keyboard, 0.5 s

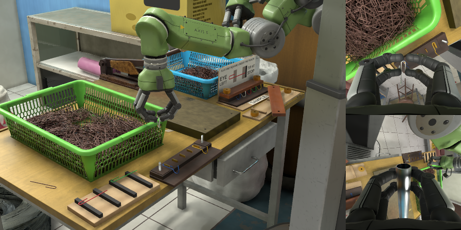R 191 343 1325, -16 77 -62, -65 -55 -51, 0, tips 18 -7 146, 18 2 145, -18 4 145, -18 -4 145. L -45 497 1080, 1 100 -2, 96 0 26, 3, tips 18 12 129, 18 -7 128, -18 -11 129, -18 11 130. Base. Camera 621, 0 41 91, 100 1 0

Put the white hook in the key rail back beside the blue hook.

L> d54 f42 s42 q33 x1
